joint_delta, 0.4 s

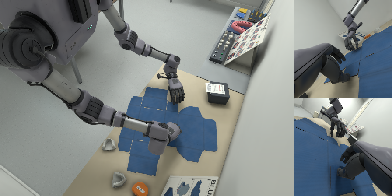R joints 13 -11 70 44 -68 -82, 480 -11 30, 9 29 -95, 32 90 31, 26, tips 16 28 124, 22 69 125, 5 68 125, -13 69 122, -33 70 109. L joints 10 18 58 101 -71 -107, 457 205 32, 28 -57 -77, -34 70 -63, 43, tips 15 -18 124, 23 -76 125, 5 -76 125, -13 -76 122, -34 -77 110. Torso joints 651. Base. Camera 479 -512 944, -16 59 -79, 96 29 3

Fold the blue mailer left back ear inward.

R499509482515509480533t493467500i500500500m500500500r500500500l500500500 L459502608489521570490t501501500i500500500m500499500r500500500l500500500 T499 B500500500
